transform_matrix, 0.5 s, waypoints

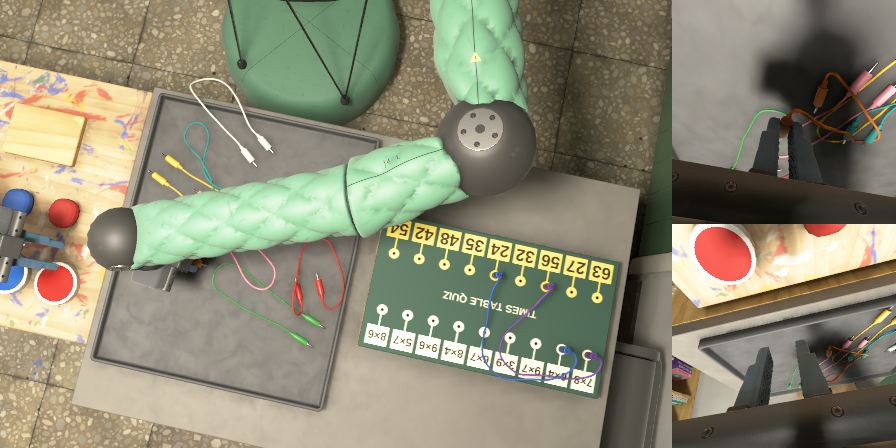R 723 -388 113, 12 52 -85, -98 22 0, 26. L 731 -165 81, 8 24 -97, -95 30 0, 11. Base. Camera 801 85 1137, -13 0 -99, 0 100 0
right matrix: -0.183 -0.976 0.118 0.723 -0.828 0.218 0.517 -0.388 -0.531 -0.003 -0.848 0.113; gripper: 0.026
left matrix: -0.293 -0.953 0.078 0.731 -0.922 0.303 0.240 -0.165 -0.252 -0.001 -0.968 0.081; gripper: 0.011
base: 0.000 0.000 0.000

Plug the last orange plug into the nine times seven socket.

right matrix: -0.183 -0.976 0.117 0.700 -0.828 0.217 0.517 -0.248 -0.530 -0.003 -0.848 0.113
left matrix: -0.402 -0.895 -0.194 0.749 -0.810 0.447 -0.379 -0.132 0.426 0.004 -0.905 0.086; gripper: 0.000
base: 0.000 0.000 -0.001
